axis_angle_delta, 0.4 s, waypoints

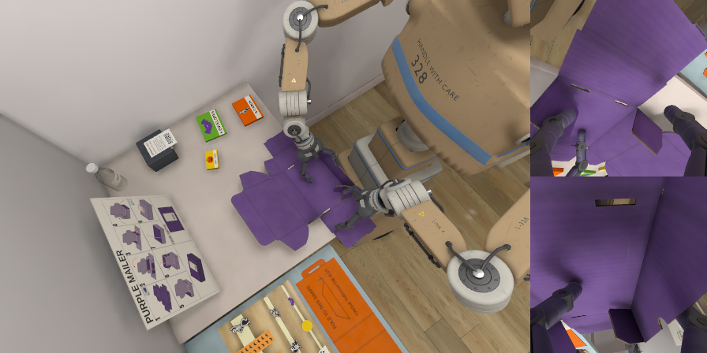R 346 -19 28, -26 48 -84, -96 -19 18, 80, tips 0 -50 146, 0 46 147. L 353 129 54, 41 -25 -88, 64 76 8, 103, tips 0 61 146, 0 -59 147. Base. Camera 603 254 971, -7 -34 -94, -92 39 -7

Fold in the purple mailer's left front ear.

right position: -0.5 -0.2 -0.7; rotation: -0.26 0.95 0.15 1.9; gripper: 7.0; thumb: 0.0 0.4 0.0; index: 0.0 0.1 0.1
left position: -0.5 -3.1 0.1; rotation: 0.57 0.82 0.09 4.0; gripper: 10.4; thumb: 0.0 0.0 0.0; index: 0.0 -0.2 0.0
base: 0.0 0.0 0.0
